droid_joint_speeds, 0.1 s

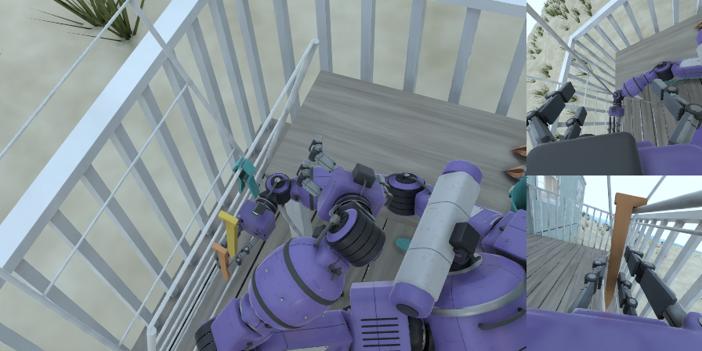R joints 119 7 -62 52 -29 60 -93, 507 452 734, -60 80 1, 80 60 8, 27. L joints 75 129 56 114 124 -93 21, 392 167 1151, 81 -28 -51, -52 -74 -42, 128. Torso joints 79. Camera -161 396 2054, 55 -7 -83, -33 -93 -14

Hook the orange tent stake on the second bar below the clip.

[-0.03, -0.01, 0.03, 0.02, -0.02, -0.03, -0.11, 0.79, 0.00, 0.00, 0.00, 0.00, 0.00, -0.01, 0.00, 0.00, 0.000]
